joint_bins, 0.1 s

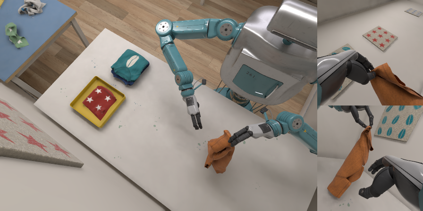R joints 52 70 -59 130 50 -22 46, 459 -142 219, 22 56 -80, 78 39 48, 62, tips 15 8 124, 21 85 125, 4 85 125. L joints 70 35 -55 129 13 -55 48, 522 10 402, 71 -41 -57, -40 43 -81, 0, tips 17 -42 121, 21 -58 124, 4 -57 124. Torso joints 309. Base. Camera 774 -122 1196, -27 -22 -94, -54 84 -5

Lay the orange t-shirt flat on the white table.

111 125 144 129 110 132 147 156 128 128 128 128 127 128 128 128 128 128 128 128 128 128 128 128 0 128 128 128 128 128 128 128 128 128 128 128 128 128
